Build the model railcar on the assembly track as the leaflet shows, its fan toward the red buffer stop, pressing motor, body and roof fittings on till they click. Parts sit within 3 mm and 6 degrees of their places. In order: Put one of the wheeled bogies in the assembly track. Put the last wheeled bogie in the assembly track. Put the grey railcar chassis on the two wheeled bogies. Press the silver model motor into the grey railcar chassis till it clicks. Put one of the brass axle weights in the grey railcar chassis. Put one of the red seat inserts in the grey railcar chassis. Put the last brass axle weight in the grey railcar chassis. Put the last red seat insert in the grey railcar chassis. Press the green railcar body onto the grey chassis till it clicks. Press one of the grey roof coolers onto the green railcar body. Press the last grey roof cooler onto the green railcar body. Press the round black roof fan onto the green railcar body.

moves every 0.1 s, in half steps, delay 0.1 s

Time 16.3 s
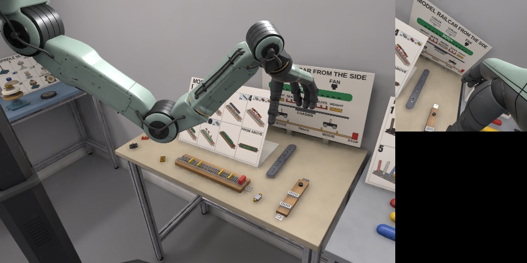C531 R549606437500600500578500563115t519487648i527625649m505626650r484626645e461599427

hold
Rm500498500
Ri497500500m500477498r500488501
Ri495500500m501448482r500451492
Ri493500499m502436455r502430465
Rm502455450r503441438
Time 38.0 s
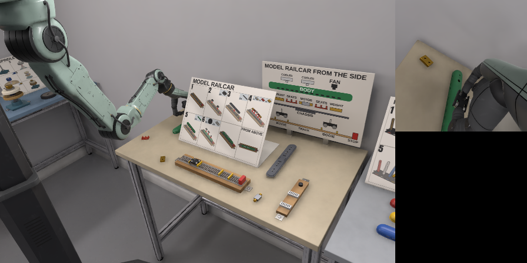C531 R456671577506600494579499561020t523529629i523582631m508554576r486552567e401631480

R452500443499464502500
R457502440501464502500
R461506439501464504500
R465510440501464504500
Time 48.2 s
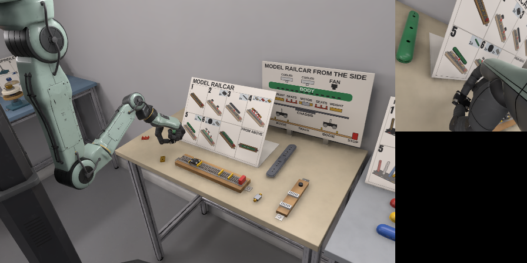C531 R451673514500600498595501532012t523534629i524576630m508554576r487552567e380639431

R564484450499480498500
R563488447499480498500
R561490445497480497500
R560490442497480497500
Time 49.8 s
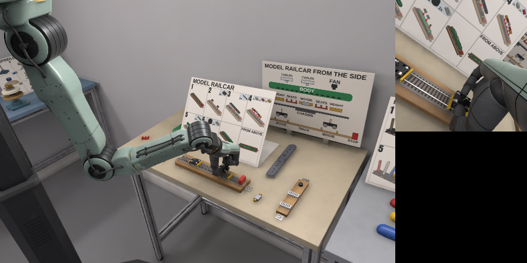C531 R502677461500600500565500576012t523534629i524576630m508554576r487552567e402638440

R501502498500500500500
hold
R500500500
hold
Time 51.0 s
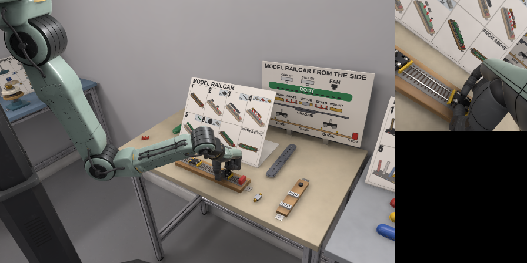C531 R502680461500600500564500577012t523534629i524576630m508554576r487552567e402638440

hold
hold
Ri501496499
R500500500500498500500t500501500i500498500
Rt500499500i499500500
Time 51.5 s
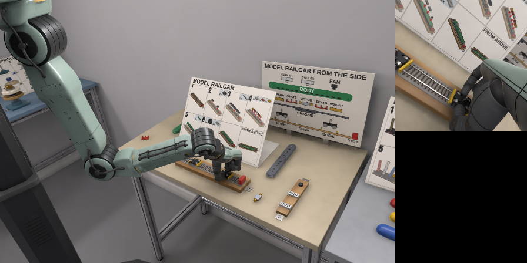C531 R502680461500600500564500577012t523535628i524576631m508554576r487552567e403638440

R500500500500500500500i500500499
Rt500499500i500501500
Rt500499500i500501500
Rt500497500i500502500
Rt500493501i499507499m500499503r500499502
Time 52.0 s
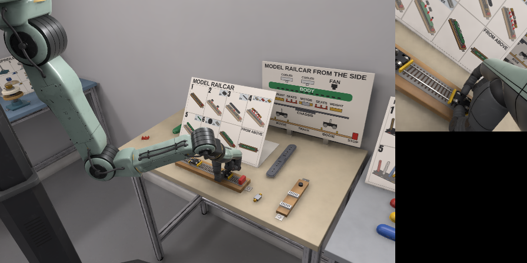C531 R502680461500600500563500577015t523532629i523579631m508554576r487552567e403638440

Rt500495500m500498508r500498506
Rt500498500i500504500m500498509r500499507
R498496501t500500499i500501500m500499508r500499506
R495476503t499497500i499504501m500500506r500499506
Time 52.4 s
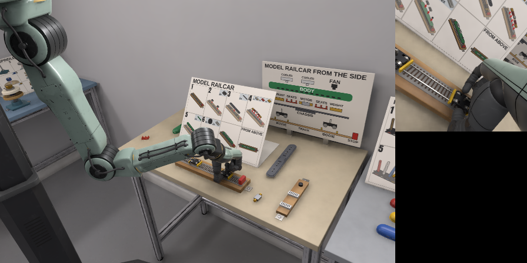C531 R502680461500600500563500577022t523527629i523585630m508552585r487550574e402638440

R490454507500496500500t499496500i499504500r500498505
R465448528500486500500m500501502
R436454548500476500500r500499502
R420466561500470500500m500500501
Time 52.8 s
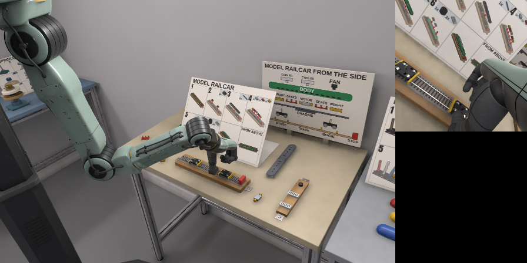C531 R494670467501600500555500583028t522524629i522589630m508553589r487548579e399639441

R415474565499468502500
R412482567499468502500
R413486565501468502500
R412490567501466502500
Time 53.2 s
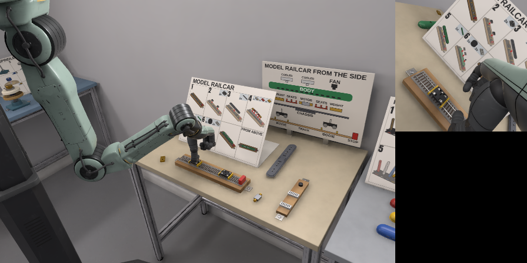C531 R475665481501600499534501594028t522524629i522589630m508552590r487548580e390639442

R414492567501466502500
R412496567501466502500
R412502567501466502500
R412506567501468502500
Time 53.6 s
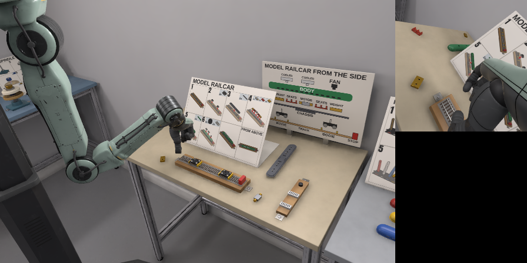C531 R456664495501600499509501600028t522524629i522589630m508552590r487548580e383639440

R413508565503468503500
R420512561503470503500
R429514553502474501500
R447516539502480501500
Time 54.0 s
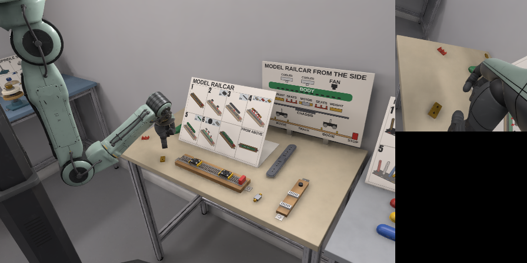C531 R439667508501600499487501599028t522524629i522589630m508552590r487548580e379639437

R466516526503486503500
R484510514
R495504505502498501500
hold
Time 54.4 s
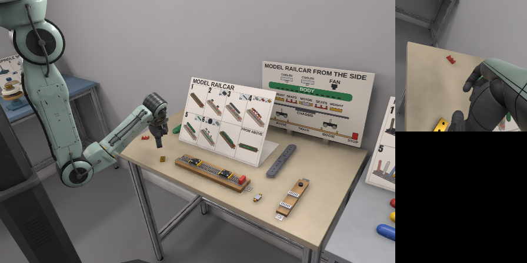C531 R434669512500600500481500598028t522524629i522589630m508552590r487548580e379639436

R500500500
hold
B501500497
B502500492
B504500487
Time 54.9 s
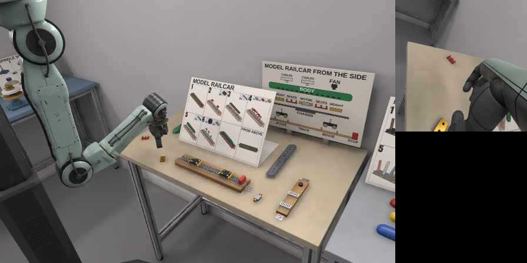C531 R435669512500600500481500598028t522524629i522589630m508552590r487548580e379639436

B505500482
B507500476
B508500471
B510500466
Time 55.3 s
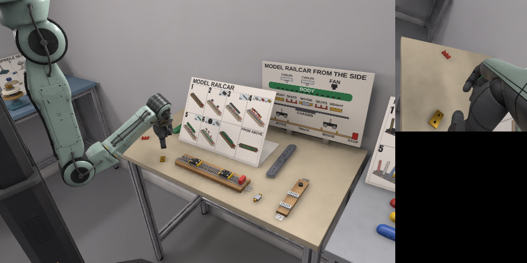C531 R442669509500600500487500599028t522524629i522589630m508552590r487548580e382639437

B511500461
R502500499 B513500457
B514499453
B515499449
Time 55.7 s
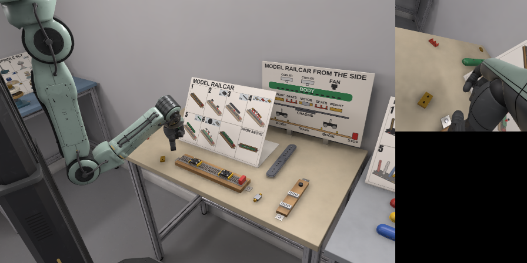C531 R455669503500600500499500600028t522524629i522589630m508552590r487548580e388639439

B515499446
B516499444
B518499440
B519499437
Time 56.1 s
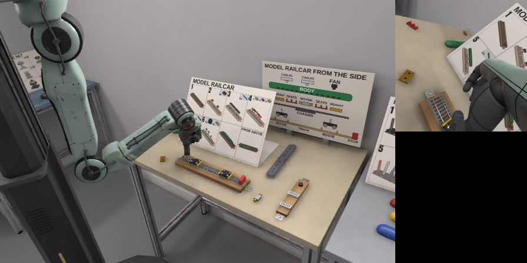C531 R473669491500600500516500599028t522524629i522589630m508552590r487548580e395639440

B519499435
B519499433
B520499432
B520499431
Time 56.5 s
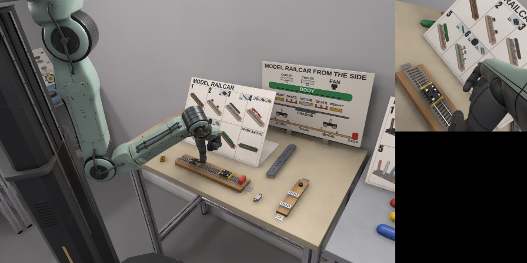C531 R490669474500600500536500593028t522524629i522589630m508552590r487548580e404639439

B520499431
B520498431
B520498431
B520499433
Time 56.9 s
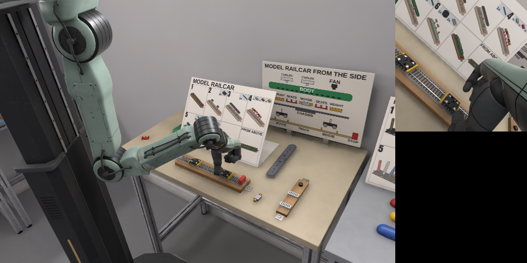C531 R505669452500600500555500583028t522524629i522589630m508552590r487548580e413639437

B520499435
B519499434
B518499436
B518499439
